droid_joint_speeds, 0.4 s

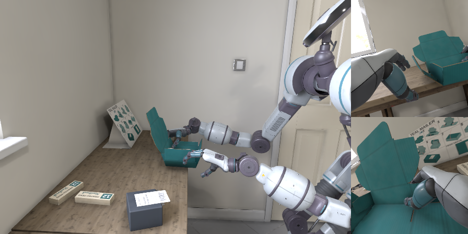R joints 39 24 16 85 78 -60 3, 777 -378 812, 24 83 -50, 97 -20 13, 14, tips 22 38 153, 30 71 155, 6 76 154. L joints 23 12 -24 120 -5 -29 32, 661 -15 838, 61 -43 -66, -73 2 -69, 90, tips 21 -3 153, 30 -113 154, 6 -113 155. Torso joints 440. Base. Camera 794 1027 1333, -3 -97 -24, -100 3 1

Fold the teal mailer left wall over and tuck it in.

[0.00, 0.00, 0.00, 0.00, 0.00, 0.00, 0.00, 0.96, -0.002, 0.000, -0.002, 0.000, -0.002, -0.001, 0.000, -0.016, 0.000, 0.00, 0.00, 0.00, 0.00, 0.00, 0.00, 0.00, 0.25, 0.000, 0.000, 0.000, 0.000, 0.000, 0.000, 0.000, 0.000, 0.000, 0.000, 0.000, 0.000, 0.000]
